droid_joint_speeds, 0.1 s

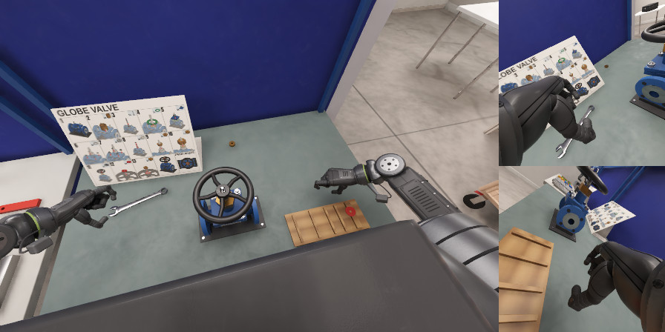R joints -29 49 15 105 100 -69 -76, 316 -330 79, 1 23 -97, 40 89 21, 28, tips 13 11 91, 13 67 92, 5 37 62, -9 33 56, -18 33 50. L joints -56 68 36 127 93 -35 -7, 359 302 191, 0 -40 -92, -93 33 -14, 25, tips 13 -13 90, 13 -66 91, 6 -36 62, -8 -33 56, -18 -33 50. Torso joints 812. Base. Head -13 58. Camera 118 -16 668, 51 -12 -85, -23 -97 0

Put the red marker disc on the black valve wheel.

[-0.62, 0.06, 0.46, -0.05, -0.06, 0.03, -0.43, 0.65, 0.000, 0.000, 0.000, 0.000, 0.000, 0.000, 0.000, 0.000, 0.000, 0.000, 0.000, 0.000, 0.000, 0.000, 0.000, 0.00, 0.00, 0.02, 0.01, 0.00, -0.02, 0.01, 0.68, 0.000, 0.000, 0.000, 0.000, 0.000, 0.000, 0.000, 0.000, 0.000, 0.000, 0.000, 0.000, 0.000, 0.000, 0.000, -0.005, 0.000, 0.000, 0.00, 0.00, 0.00]
